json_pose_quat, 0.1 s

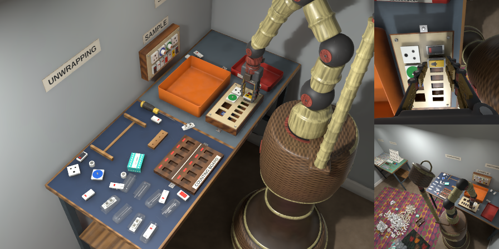R 300 -223 85, 0 0 -100, -94 35 0, 47. Base. Camera 248 1228 1474, 16 -64 -75, -97 -24 0
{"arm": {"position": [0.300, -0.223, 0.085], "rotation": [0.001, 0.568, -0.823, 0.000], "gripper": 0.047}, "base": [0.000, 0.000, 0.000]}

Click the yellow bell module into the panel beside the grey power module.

{"arm": {"position": [0.299, -0.223, 0.080], "gripper": 0.038}}
